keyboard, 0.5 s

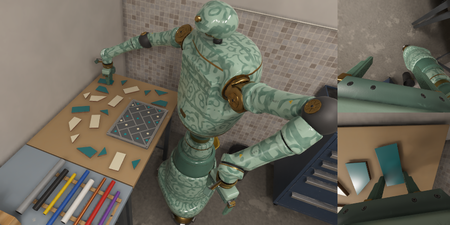R -332 989 1310, 0 100 0, 15 0 99, 49. L 251 811 401, 0 100 0, -38 0 92, 110. Base. Camera 1808, 6 69 72, 100 -8 0

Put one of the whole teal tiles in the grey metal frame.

R> d30 r37 s34 q13 x10
